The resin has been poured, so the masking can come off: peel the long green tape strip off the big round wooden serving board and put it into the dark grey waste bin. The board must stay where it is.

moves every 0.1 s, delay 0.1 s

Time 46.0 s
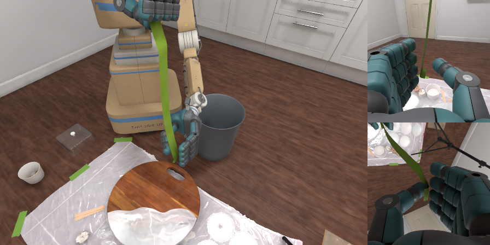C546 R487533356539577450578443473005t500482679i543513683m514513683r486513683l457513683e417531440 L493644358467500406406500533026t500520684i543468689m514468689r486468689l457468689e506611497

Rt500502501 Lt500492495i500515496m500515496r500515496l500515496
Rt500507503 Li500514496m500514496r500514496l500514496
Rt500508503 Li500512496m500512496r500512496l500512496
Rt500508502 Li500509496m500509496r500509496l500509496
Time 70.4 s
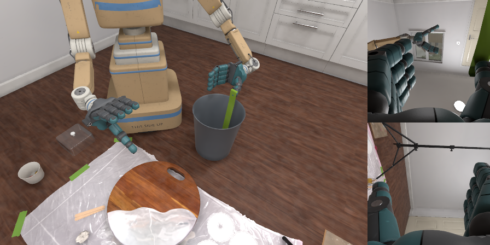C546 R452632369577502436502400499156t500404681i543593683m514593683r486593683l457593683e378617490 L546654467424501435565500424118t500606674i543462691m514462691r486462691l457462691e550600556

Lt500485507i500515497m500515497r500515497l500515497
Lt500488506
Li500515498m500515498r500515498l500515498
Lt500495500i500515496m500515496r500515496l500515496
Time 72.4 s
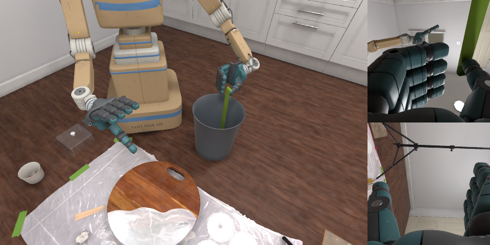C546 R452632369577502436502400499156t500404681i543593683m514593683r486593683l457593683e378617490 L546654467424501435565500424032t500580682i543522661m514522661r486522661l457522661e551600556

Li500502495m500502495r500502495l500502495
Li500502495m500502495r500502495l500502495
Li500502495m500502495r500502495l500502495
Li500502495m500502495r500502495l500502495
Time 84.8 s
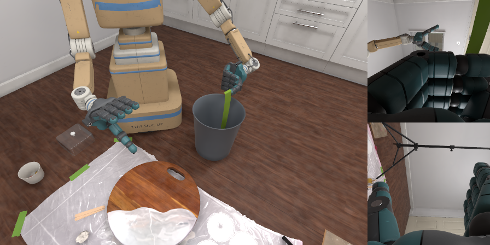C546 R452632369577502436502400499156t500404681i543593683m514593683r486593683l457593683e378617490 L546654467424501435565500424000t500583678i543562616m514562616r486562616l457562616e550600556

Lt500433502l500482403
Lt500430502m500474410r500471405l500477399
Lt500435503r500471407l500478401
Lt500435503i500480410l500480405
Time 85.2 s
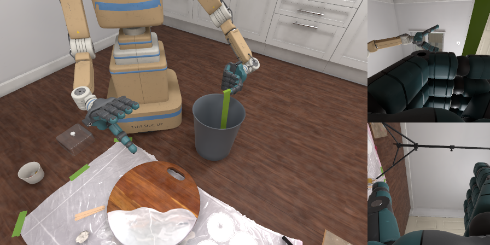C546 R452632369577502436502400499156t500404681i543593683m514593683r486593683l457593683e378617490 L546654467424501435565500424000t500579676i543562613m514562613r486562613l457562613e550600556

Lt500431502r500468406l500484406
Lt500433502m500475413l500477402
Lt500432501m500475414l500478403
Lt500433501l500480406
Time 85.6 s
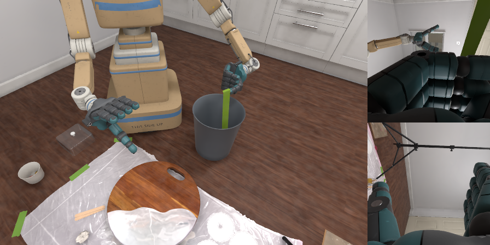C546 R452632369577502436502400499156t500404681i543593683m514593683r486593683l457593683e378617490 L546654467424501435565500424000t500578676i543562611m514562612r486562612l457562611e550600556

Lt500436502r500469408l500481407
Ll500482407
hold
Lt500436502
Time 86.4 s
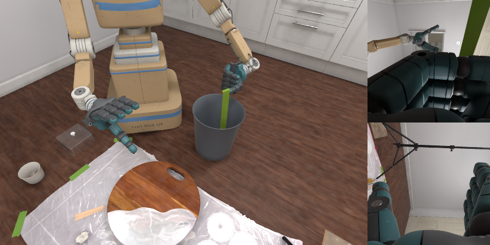C546 R452632369577502436502400499156t500404681i543593683m514593683r486593683l457593683e378617490 L546654467424501435565500424000t500576676i543562610m514562611r486562611l457562610e550600556

hold
Lt500435502
hold
hold
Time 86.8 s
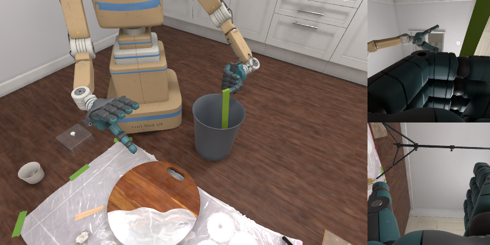C546 R452632369577502436502400499156t500404681i543593683m514593683r486593683l457593683e378617490 L546654467424501435565500424000t500576676i543562610m514562610r486562610l457562610e550600556

hold
hold
Lm500477417
hold
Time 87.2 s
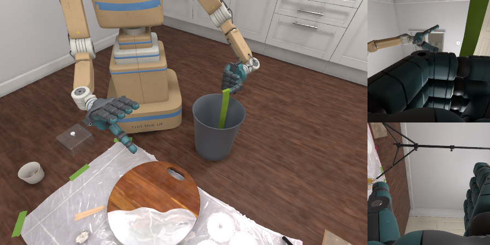C546 R452632369577502436502400499156t500404681i543593683m514593683r486593683l457593683e378617490 L546654467424501435565500424000t500577676i543562610m514562610r486562610l457562610e550600556

Lt500431503i500491429m500488431r500483423l500489419
Lt500431504i500501481m500500482r500500470l500502468
Lt500430505i500496513m500495517r500495517l500496513
Lt500429505i500496513m500495516r500495516l500496513
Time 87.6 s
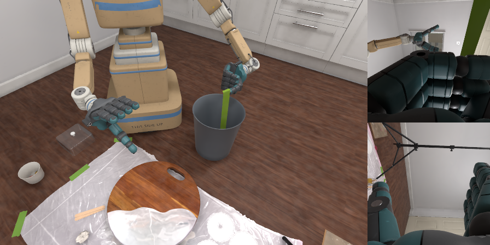C546 R452632369577502436502400499156t500404681i543593683m514593683r486593683l457593683e378617490 L546654467424501435565500424000t500576679i543560615m514560615r486560615l457560615e550600556

Li500495513m500494515r500494515l500495513
Lt500436500i500494512m500494514r500494514l500494512
Li500494512m500493514r500493514l500494512
Li500493512m500493513r500493513l500493512
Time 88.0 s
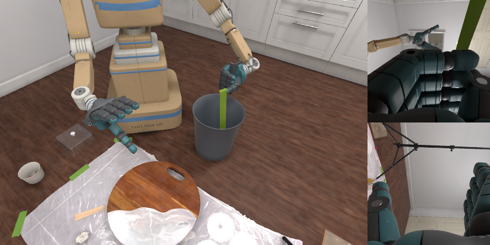C546 R452632369577502436502400499156t500404681i543593683m514593683r486593683l457593683e378617490 L546654467424501435565500424000t500563688i543547632m514547632r486547632l457547632e550600556

Lt500443496i500493512m500493513r500493513l500493512
Li500493512m500493512r500493512l500493512
Li500493511m500493512r500493512l500493511
Lt500451495i500493511m500493511r500493511l500493511
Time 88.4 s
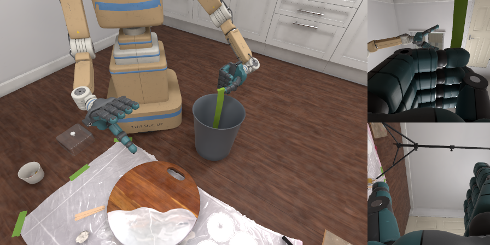C546 R452632369577502436502400499156t500404681i543593683m514593683r486593683l457593683e378617490 L546654467424501435565500424000t500553690i543540638m514540638r486540638l457540638e550600556

Li500492511m500492511r500492511l500492511
Lt500455494i500492511m500492511r500492511l500492511
Li500492511m500492511r500492511l500492511
Li500492511m500492511r500492511l500492511
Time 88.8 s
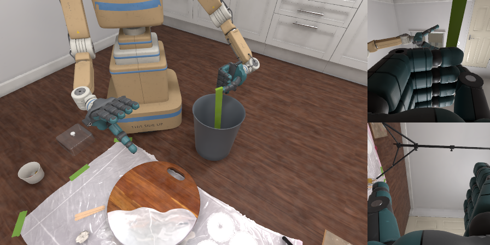C546 R452632369577502436502400499156t500404681i543593683m514593683r486593683l457593683e378617490 L546654467424501435565500424000t500546691i543535640m514535640r486535640l457535640e550600556

Li500492510m500492510r500492510l500492510
Li500492510m500492510r500492510l500492510
Li500494502m500494502r500494502l500494502
Li500491510m500491510r500491510l500491510
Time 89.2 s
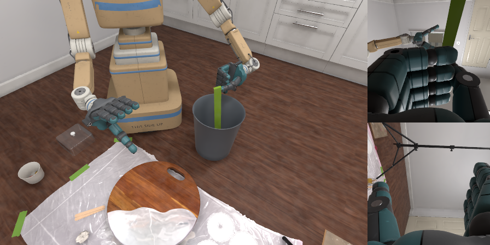C546 R452632369577502436502400499156t500404681i543593683m514593683r486593683l457593683e378617490 L546654467424501435565500424000t500537691i543528644m514528644r486528644l457528644e550600556

Li500491510m500491510r500491510l500491510
Li500491510m500491510r500491510l500491510
Li500491510m500491510r500491510l500491510
Li500491509m500491509r500491509l500491509
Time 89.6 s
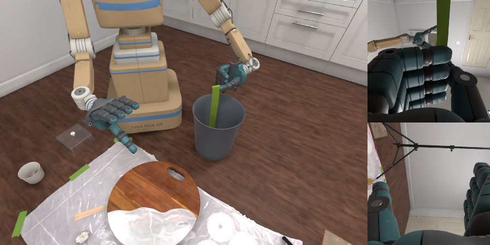C546 R452632369577502436502400499156t500404681i543593683m514593683r486593683l457593683e378617490 L546654467424501435565500424000t500529691i543521648m514521648r486521648l457521648e550600556

Li500491509m500491509r500491509l500491509
Li500491509m500491509r500491509l500491509
Li500490509m500490509r500490509l500490509
Li500490508m500490508r500490508l500490508
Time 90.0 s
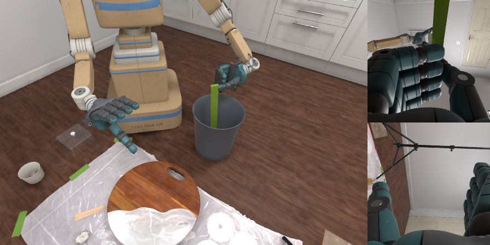C546 R452632369577502436502400499156t500404681i543593683m514593683r486593683l457593683e378617490 L546654467424501435565500424000t500520689i543512657m514512657r486512657l457512657e550600556

Li500489508m500489508r500489508l500489508
Li500489508m500489508r500489508l500489508
Li500489507m500489507r500489507l500489507
Li500488507m500488507r500488507l500488507
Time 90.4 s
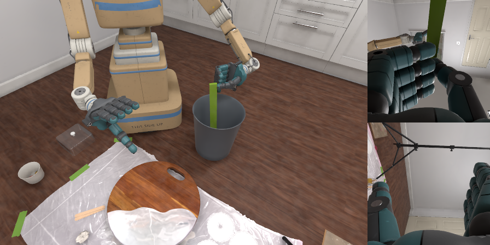C546 R452632369577502436502400499156t500404681i543593683m514593683r486593683l457593683e378617490 L546654467424501435565500424000t500511686i543499666m514499666r486499666l457499666e550600556

Li500488506m500488506r500488506l500488506
Li500488506m500488506r500488506l500488506
Li500487505m500487505r500487505l500487505
Li500487505m500487505r500487505l500487505
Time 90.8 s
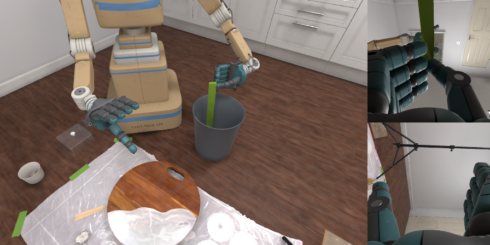C546 R452632369577502436502400499156t500404681i543593683m514593683r486593683l457593683e378617490 L546654467424501435565500424000t500507685i543485673m514485673r486485673l457485673e550600556

Li500502502m500502502r500502502l500502502
Li500487504m500487504r500487504l500487504
Li500486504m500486504r500486504l500486504
hold
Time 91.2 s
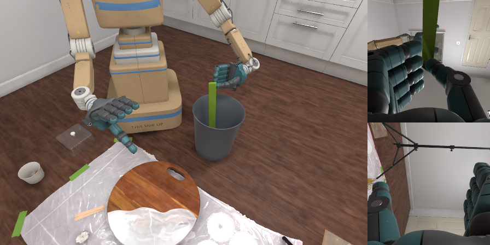C546 R452632369577502436502400499156t500404681i543593683m514593683r486593683l457593683e378617490 L546654467424501435565500424007t500507685i543474678m514474678r486474678l457474678e550600556

Li500486503m500486503r500486503l500486503
Li500486502m500486502r500486502l500486502
Li500487502m500487502r500487502l500487502
Li500490501m500490501r500490501l500490501
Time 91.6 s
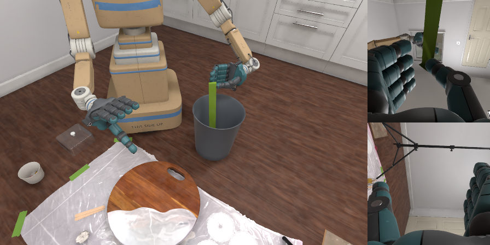C546 R452632369577502436502400499156t500404681i543593683m514593683r486593683l457593683e378617490 L546654467424501435565500424025t500507685i543456682m514456682r486456682l457456682e550600556

Li500493501m500493501r500493501l500493501
Li500496501m500496501r500496501l500496501
hold
hold
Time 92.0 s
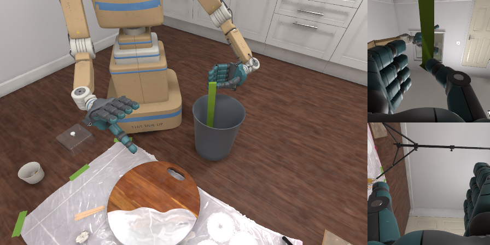C546 R452632369577502436502400499156t500404681i543593683m514593683r486593683l457593683e378617490 L546654467424501435565500424033t500507685i543448683m514448683r486448683l457448683e550600556

hold
hold
hold
hold
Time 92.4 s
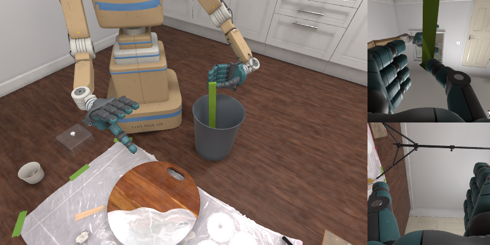C546 R452632369577502436502400499156t500404681i543593683m514593683r486593683l457593683e378617490 L546654467424501435565500424033t500507685i543447683m514447683r486447683l457447683e550600556

hold
hold
hold
hold
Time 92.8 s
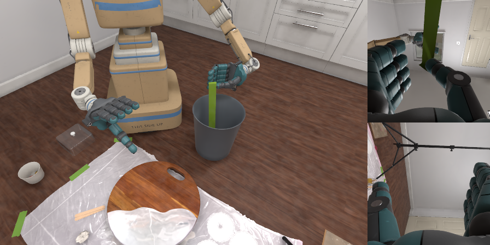C546 R452632369577502436502400499156t500404681i543593683m514593683r486593683l457593683e378617490 L546654467424501435565500424033t500507685i543447683m514447683r486447683l457447683e550600556

hold
hold
hold
hold
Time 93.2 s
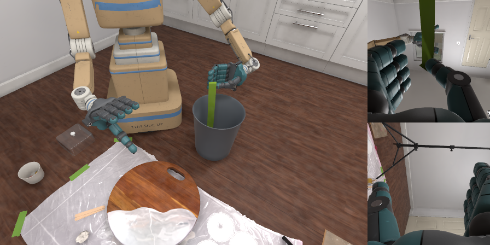C546 R452632369577502436502400499156t500404681i543593683m514593683r486593683l457593683e378617490 L546654467424501435565500424033t500507685i543447683m514447683r486447683l457447683e550600556

hold
hold
hold
hold
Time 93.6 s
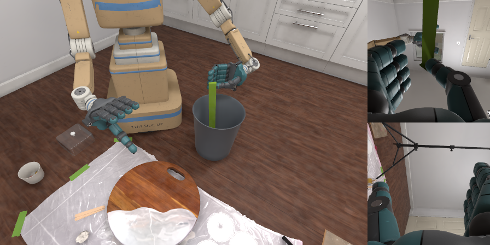C546 R452632369577502436502400499156t500404681i543593683m514593683r486593683l457593683e378617490 L546654467424501435565500424033t500507685i543447683m514447683r486447683l457447683e550600556

hold
hold
hold
hold
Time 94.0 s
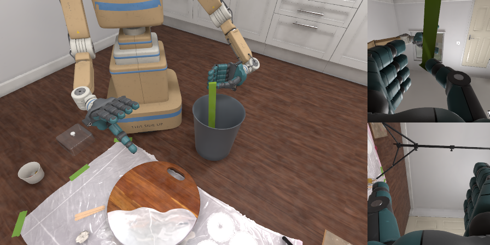C546 R452632369577502436502400499156t500404681i543593683m514593683r486593683l457593683e378617490 L546654467424501435565500424033t500507685i543447683m514447683r486447683l457447683e550600556

hold
hold
hold
hold
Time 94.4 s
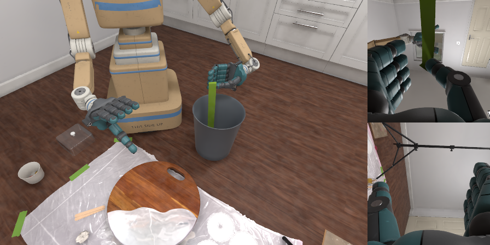C546 R452632369577502436502400499156t500404681i543593683m514593683r486593683l457593683e378617490 L546654467424501435565500424033t500507685i543447683m514447683r486447683l457447683e550600556

hold
hold
hold
hold
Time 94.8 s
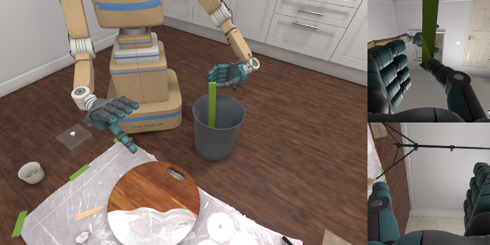C546 R452632369577502436502400499156t500404681i543593683m514593683r486593683l457593683e378617490 L546654467424501435565500424033t500507685i543447683m514447683r486447683l457447683e550600556

hold
hold
hold
hold
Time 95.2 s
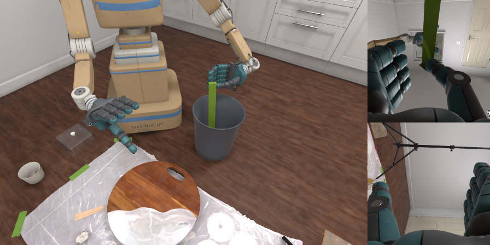C546 R452632369577502436502400499156t500404681i543593683m514593683r486593683l457593683e378617490 L546654467424501435565500424033t500507685i543447683m514447683r486447683l457447683e550600556

hold
hold
hold
hold
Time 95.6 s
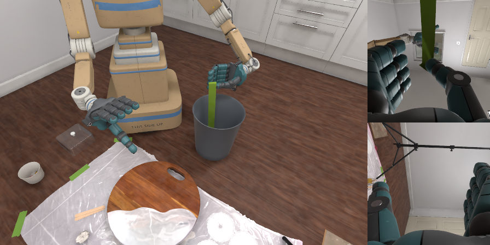C546 R452632369577502436502400499156t500404681i543593683m514593683r486593683l457593683e378617490 L546654467424501435565500424033t500507685i543447683m514447683r486447683l457447683e550600556

L502498498
L505498495
L509498491
L512498488
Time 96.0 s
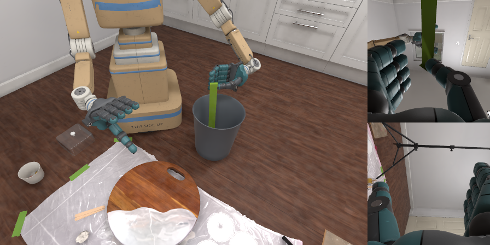C546 R452632369577502436502400499156t500404681i543593683m514593683r486593683l457593683e378617490 L548654466424501435565500424033t500507685i543447683m514447683r486447683l457447683e551600554

L513498486
L512498487
L509497490
L506497493
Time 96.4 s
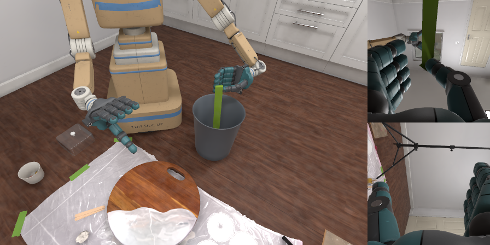C546 R452632368577502436502400499156t500404681i543593683m514593683r486593683l457593683e378617490 L554654460424500435565500424033t500507685i543447683m514447683r486447683l457447683e552600540

hold
hold
hold
hold
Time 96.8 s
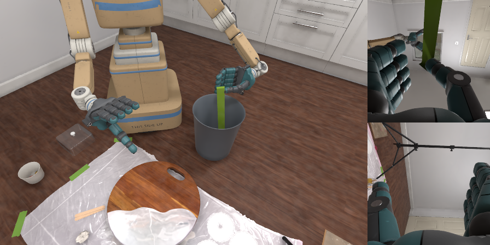C546 R452632369577502436502400499156t500404681i543593683m514593683r486593683l457593683e378617490 L555654459424501435565500424033t500507685i543447683m514447683r486447683l457447683e553600538

hold
Lt500500497
Lt500488493
Lt500488493
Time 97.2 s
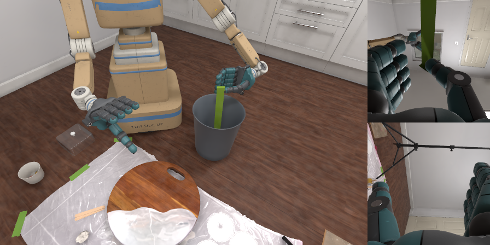C546 R452632369577502436502400499156t500404681i543593683m514593683r486593683l457593683e378617490 L555654459424501435565500424033t500506683i543447683m514447683r486447683l457447683e553600538

Lt500487492
Lt500490492
Lt500492493
Lt500493493
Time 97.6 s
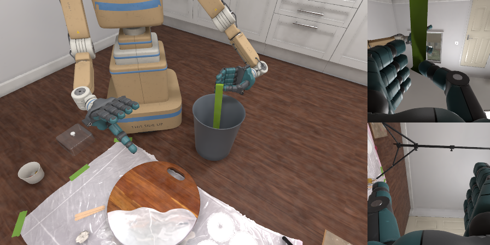C546 R452632369577502436502400499156t500404681i543593683m514593683r486593683l457593683e378617490 L555654459424501435565500424019t500493675i543447683m514447683r486447683l457447683e553600538

Lt500493492
Lt500494492
Lt500494492
Lt500494492
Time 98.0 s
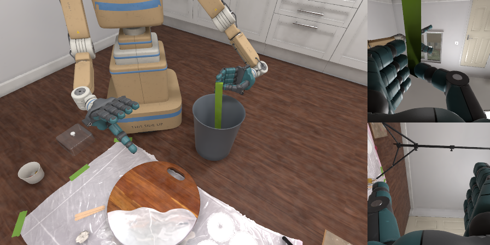C546 R452632369577502436502400499156t500404681i543593683m514593683r486593683l457593683e378617490 L555654459424501435565500424012t500486667i543447683m514447683r486447683l457447683e553600538

Lt500494491
Lt500495491
Lt500496491
Lt500496491
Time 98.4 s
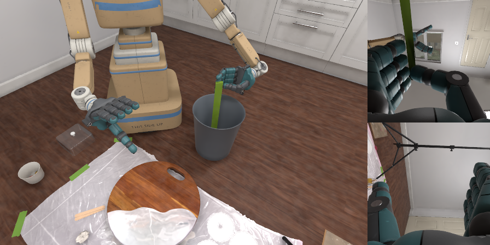C546 R452632369577502436502400499156t500404681i543593683m514593683r486593683l457593683e378617490 L555654459424501435565500424006t500480658i543447683m514447683r486447683l457447683e553600538

Lt500497492
Lt500499495
Lt500501501
Lt500504507
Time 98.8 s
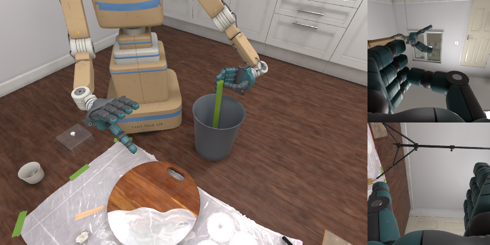C546 R452632369577502436502400499156t500404681i543593683m514593683r486593683l457593683e378617490 L555654459424501435565500424003t500477650i543447683m514447683r486447683l457447683e553600538

Lt500504509
Lt500506510
Lt500512512
Lt500515511
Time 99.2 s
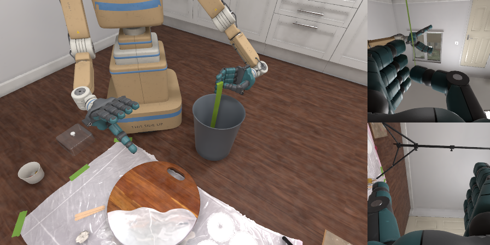C546 R452632369577502436502400499156t500404681i543593683m514593683r486593683l457593683e378617490 L555654459424501435565500424008t500481659i543447683m514447683r486447683l457447683e553600538

Lt500514507
Lt500509501
Lt500501495
Lt500495492
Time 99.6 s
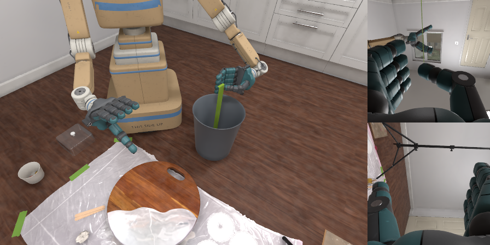C546 R452632369577502436502400499156t500404681i543593683m514593683r486593683l457593683e378617490 L555654459424501435565500424021t500494666i543447683m514447683r486447683l457447683e553600538

hold
hold
hold
hold
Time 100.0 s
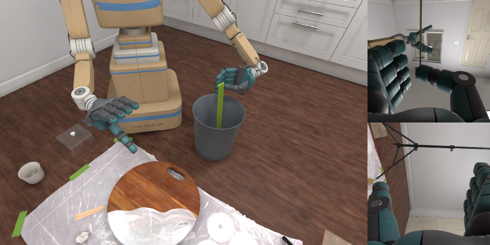C546 R452632369577502436502400499156t500404681i543593683m514593683r486593683l457593683e378617490 L555654459424501435565500424016t500490659i543447683m514447683r486447683l457447683e553600538

hold
hold
hold
hold
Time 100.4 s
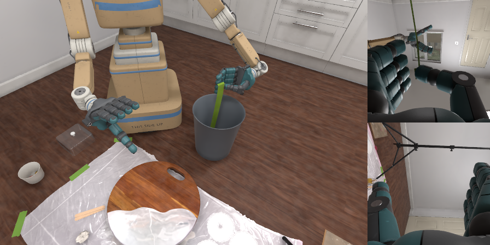C546 R452632369577502436502400499156t500404681i543593683m514593683r486593683l457593683e378617490 L555654459424501435565500424016t500489659i543447683m514447683r486447683l457447683e553600538

hold
hold
hold
hold
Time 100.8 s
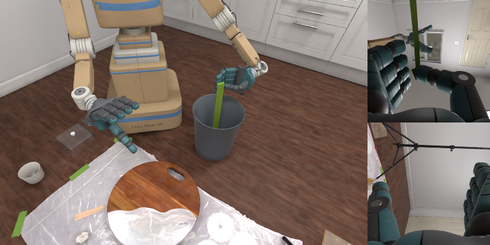C546 R452632369577502436502400499156t500404681i543593683m514593683r486593683l457593683e378617490 L555654459424501435565500424016t500489659i543447683m514447683r486447683l457447683e553600538

hold
hold
hold
hold
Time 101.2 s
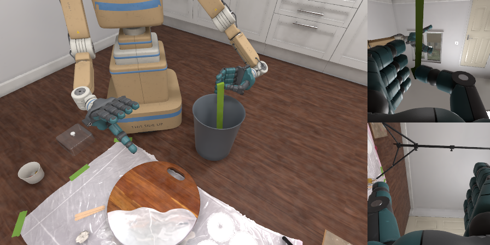C546 R452632369577502436502400499156t500404681i543593683m514593683r486593683l457593683e378617490 L555654459424501435565500424016t500489659i543447683m514447683r486447683l457447683e553600538

hold
hold
hold
hold
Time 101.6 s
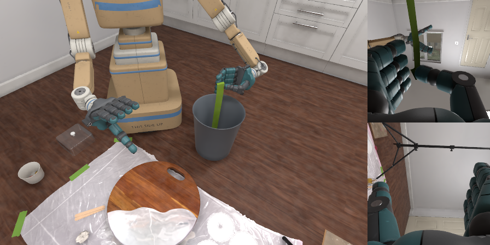C546 R452632369577502436502400499156t500404681i543593683m514593683r486593683l457593683e378617490 L555654459424501435565500424016t500489659i543447683m514447683r486447683l457447683e553600538

hold
hold
hold
hold
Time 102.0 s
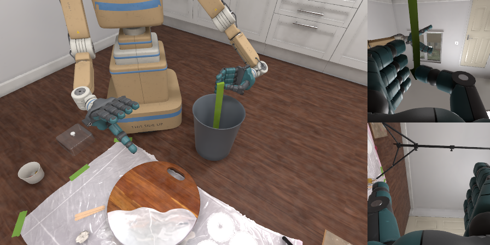C546 R452632369577502436502400499156t500404681i543593683m514593683r486593683l457593683e378617490 L555654459424501435565500424016t500489659i543447683m514447683r486447683l457447683e553600538

hold
hold
hold
hold
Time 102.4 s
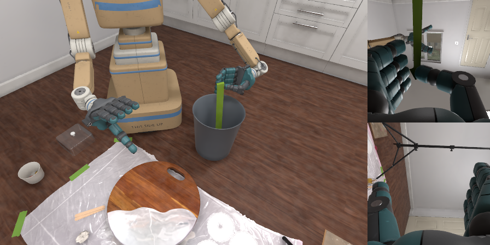C546 R452632369577502436502400499156t500404681i543593683m514593683r486593683l457593683e378617490 L555654459424501435565500424016t500489659i543447683m514447683r486447683l457447683e553600538

hold
hold
hold
hold
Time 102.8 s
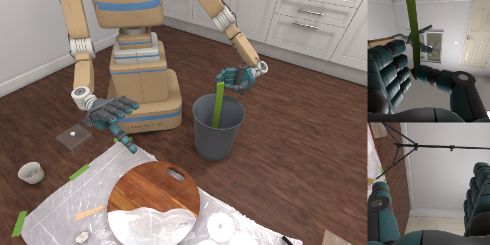C546 R452632369577502436502400499156t500404681i543593683m514593683r486593683l457593683e378617490 L555654459424501435565500424016t500489659i543447683m514447683r486447683l457447683e553600538

hold
hold
hold
hold
